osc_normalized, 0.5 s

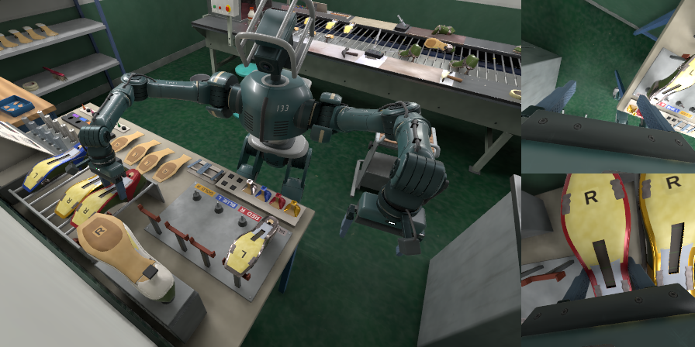R 544 -379 955, 18 3 -98, -16 -99 -5, 63. L 535 392 1126, 0 0 -100, 0 -100 0, 110. Base. Camera 881 250 1620, -65 -22 -72, -35 94 3

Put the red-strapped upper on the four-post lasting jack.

[-0.002, -0.004, 0.586, 0.001, -0.010, -0.001, 0.05, 0.000, 0.000, 0.000, 0.000, 0.000, 0.000, -1.00, 0.000, 0.000, 0.000]
